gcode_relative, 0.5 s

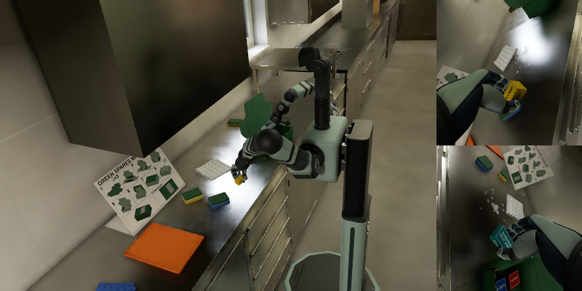R 386 -181 1033, 0 0 -100, 81 59 0, 31, tips 13 17 104, 17 61 105, 3 61 105, -11 60 102. L 385 187 1031, -1 1 -100, -82 57 1, 23, tips 13 -21 104, 17 -58 105, 4 -57 106, -11 -56 102. Base. Camera -259 1391 1975, 46 -75 -48, -88 -45 -14

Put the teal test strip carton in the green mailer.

T1 G91 G1 X-0.2 Y-1.1 Z-0.1 A0.0 B0.0 C0.0 S16.3
T2 G91 G1 X-0.2 Y-1.1 Z0.3 A0.0 B0.0 C0.0 S8.1
M100 (base) -31.3 -140.0 -6.6
